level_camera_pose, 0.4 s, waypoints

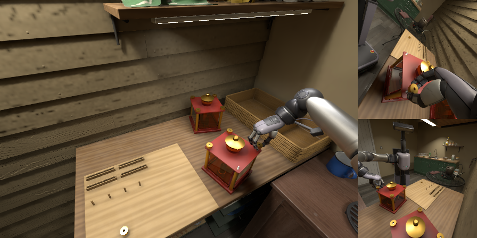R 286 424 398, 0 100 0, -100 0 -1, 16, tips 12 25 104, 20 54 105, 5 53 105, -8 36 47. Base. Camera 593, 0 61 79, 100 0 0
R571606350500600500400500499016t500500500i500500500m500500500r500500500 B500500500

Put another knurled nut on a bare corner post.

R572608350499600499400499499001t502516495i498491497m500494498r500499501
